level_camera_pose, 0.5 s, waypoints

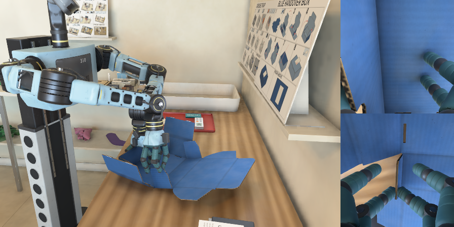R -44 508 830, 5 97 -24, 51 18 84, 41, tips 19 -29 131, 19 28 131, -19 6 129, -19 -8 129. L -110 581 995, 2 100 -1, 86 -2 -51, 67, tips 19 41 126, 19 -42 126, -19 -41 126, -19 41 125. Base. Camera 592, 0 35 94, 100 -1 0
R489627457505597476551518584041t500500500i500500500m500500500r500500500 L473645499502600499586498449067t500500500i500500500m500500500r500500500 B500500500

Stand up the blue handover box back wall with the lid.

R478627464505597478551516584040i500500499m500487493r500513493 L473648499500600502586501450065t500499500r500510501
